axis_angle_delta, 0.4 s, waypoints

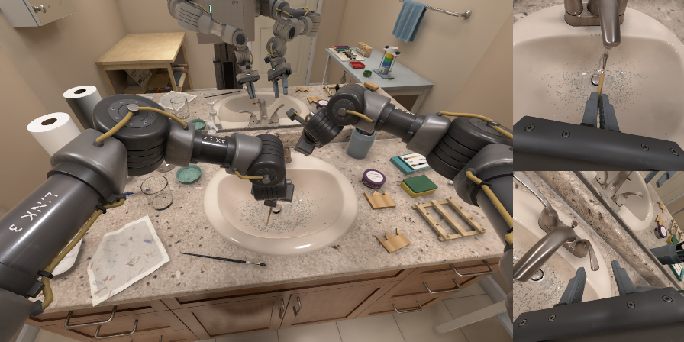R 729 -212 1001, 67 0 -74, 63 -52 57, 45. L 573 -99 921, 53 -17 -83, -31 -95 0, 6. Base. Head -5 44. Camera 132 -7 1463, 71 -6 -70, -8 -100 0

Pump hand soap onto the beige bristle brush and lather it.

right position: 0.0 0.0 0.0
left position: -0.3 0.1 0.1; gripper: 0.0
